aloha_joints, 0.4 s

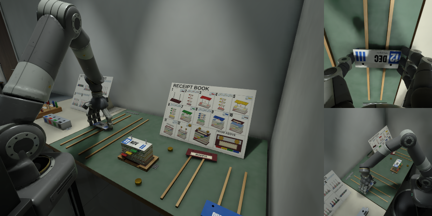R joints 24 30 31 108 -34 54 -59, 579 7 29, 1 1 -100, 48 88 1, 121, tips 0 -75 176, 30 69 178, 0 69 178, -30 69 178. Torso joints 624. Base. Camera -286 -436 449, 93 7 -35, 7 -100 -3
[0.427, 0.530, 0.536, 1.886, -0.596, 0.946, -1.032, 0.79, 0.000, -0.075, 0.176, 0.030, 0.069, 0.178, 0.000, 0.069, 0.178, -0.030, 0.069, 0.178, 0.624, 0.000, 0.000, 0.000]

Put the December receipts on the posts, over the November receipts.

[0.559, 0.381, 0.578, 1.975, -0.520, 0.994, -1.180, 0.70, 0.000, -0.066, 0.177, 0.030, 0.065, 0.178, 0.000, 0.064, 0.178, -0.030, 0.064, 0.178, 0.624, 0.000, 0.000, 0.000]
